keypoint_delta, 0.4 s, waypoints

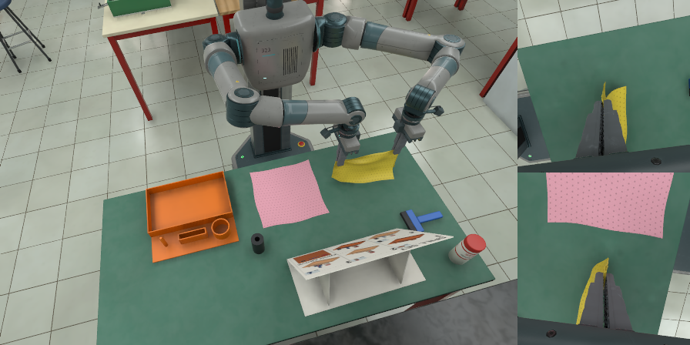R 248 974 719, 1 100 -1, -20 1 98, 3. L 468 974 764, 0 100 -1, 21 -1 -98, 2. Base. Camera 1096, -5 82 57, 100 6 0

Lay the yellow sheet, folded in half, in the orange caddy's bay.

R398456466498500507499499498 L396457467500499508502499499 B500500500
